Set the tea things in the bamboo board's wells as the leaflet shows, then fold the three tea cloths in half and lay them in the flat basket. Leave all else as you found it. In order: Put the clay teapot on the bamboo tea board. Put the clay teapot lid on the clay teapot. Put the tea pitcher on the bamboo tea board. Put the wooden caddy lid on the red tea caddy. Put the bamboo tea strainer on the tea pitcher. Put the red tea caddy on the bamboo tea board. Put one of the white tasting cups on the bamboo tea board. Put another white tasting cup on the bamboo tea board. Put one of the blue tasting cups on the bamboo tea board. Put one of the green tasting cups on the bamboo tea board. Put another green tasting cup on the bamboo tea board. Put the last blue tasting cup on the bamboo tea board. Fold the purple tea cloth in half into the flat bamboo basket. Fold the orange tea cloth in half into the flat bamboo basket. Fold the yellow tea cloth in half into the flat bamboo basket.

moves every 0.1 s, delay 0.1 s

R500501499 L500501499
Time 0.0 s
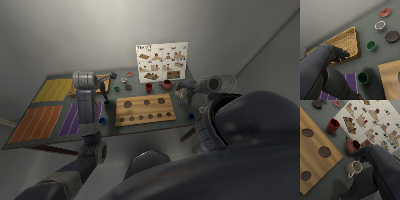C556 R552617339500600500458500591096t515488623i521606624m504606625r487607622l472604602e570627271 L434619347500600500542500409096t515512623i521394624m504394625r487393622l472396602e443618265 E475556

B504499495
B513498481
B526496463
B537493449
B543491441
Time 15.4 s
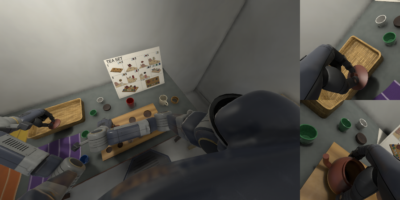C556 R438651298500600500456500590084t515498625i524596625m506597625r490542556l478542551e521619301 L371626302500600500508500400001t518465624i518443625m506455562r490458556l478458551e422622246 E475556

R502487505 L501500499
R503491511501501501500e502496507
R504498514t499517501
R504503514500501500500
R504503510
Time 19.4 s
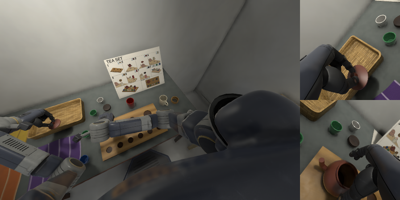C556 R440643305500600500457500591096t515488623i524605625m506606625r490540566l479539560e522616305 L371626302500600500508500400001t518465624i518443625m506455562r490458556l478458551e422622246 E475556

R509470504500502500500i500494501m500495500e494492509
R517475508500504500500i500496500m500495500
R528484515500506500500t500504500m500495500
R538494521500508500500i500504498 L502500499
R543499524500510500500i500504498 L506500500
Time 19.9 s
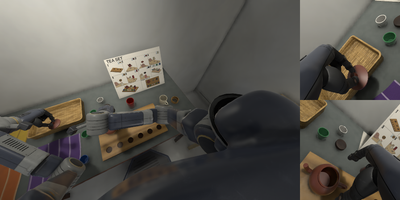C556 R449630310499600500464500593089t515494624i523595627m506599625r490540566l479539560e526616308 L371626302500600500508500400001t518465624i518443625m506455562r490458556l478458551e422622246 E475556

R543499524500510499500t500503501i500507498m500498500e532510497 L513500500
R542499524500510499500t500500501i500501498m501500500e531508496 L521500500
R543500524500510500500e531509492 L527500500
R543500524500510500500i501501498m500501500 L533500500
R543499524500510499500t500500499 L537500500
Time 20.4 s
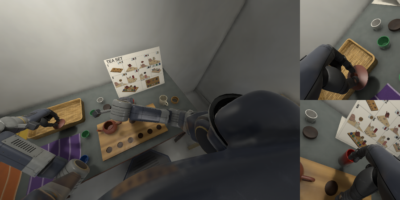C556 R470629322499600500480500598087t515495625i523596626m507598625r490540566l479539560e540621305 L379626302500600500508500400001t518465624i518443625m506455562r490458556l478458551e427624244 E475556

R542499523500509499500i500502500 L539501500t500483494i500515494
R542500524501509500500 L538501500
R543500524501510500500e522506482 L537500500
R543499524500510499500 L538500500
R542499524500510499500 L538501500
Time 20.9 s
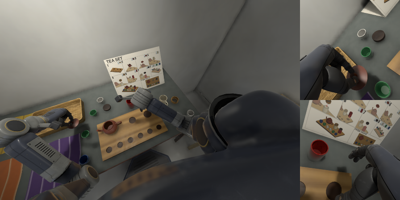C556 R495628337499600500500500600089t515495624i523598625m506598625r490540566l479539560e555626294 L401626303499600500508501400001t517465624i516443625m506455562r490458556l478458551e439629237 E475556

R542500524501510500500 L538501501
R542500524501510500500 L537501501
R541502523500509500500e510501490 L537501500t500485495i502514495
R537508521500508499500e508501488 L537500500t500487496i502512496
R531514518500507499500 L537501501t500489496i502511496
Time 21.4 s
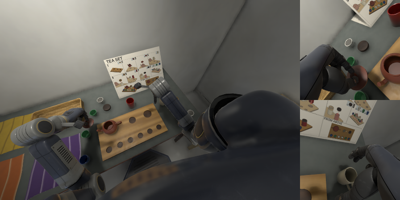C556 R518628351499600500518500598089t515495624i523598625m506598625r490540566l479539560e561627286 L421626303500600500509500400001t517465624i516443626m506455562r490458556l478458551e446631230 E475556

R523519514501506500500 L534504501t499494498i501507498
R516521510501504500500 L529507501
R510518506 L523511501m500500501
R506512503500501500500 L518514502t500493498
R503507501 L512513501l500501500
